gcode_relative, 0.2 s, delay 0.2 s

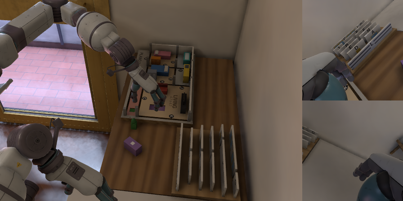R 651 -74 250, 0 -1 -100, 100 -5 0, 119, tips 21 -14 152, 30 130 154, 6 130 155. L 615 476 100, 0 0 -100, -99 10 0, 85, tips 22 -5 154, 30 -110 155, 6 -111 155. Base. Camera 947 -425 1042, -23 68 -70, 95 33 0

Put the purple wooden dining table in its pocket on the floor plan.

T2 G91 G1 X0.0 Y-44.2 Z-4.8 A0.1 B-0.3 C-4.4 S84.9
